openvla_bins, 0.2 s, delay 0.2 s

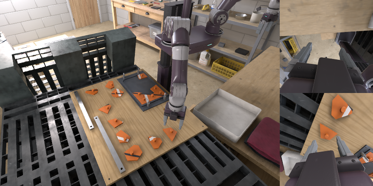R 168 158 856, 1 76 65, -94 -21 27, 66. L 899 -455 1227, 2 76 65, -89 30 -33, 94. Base. Camera 1672, -1 -76 -65

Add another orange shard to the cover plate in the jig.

128 139 137 128 128 127 71 128 128 128 128 128 128 255 128 128 128
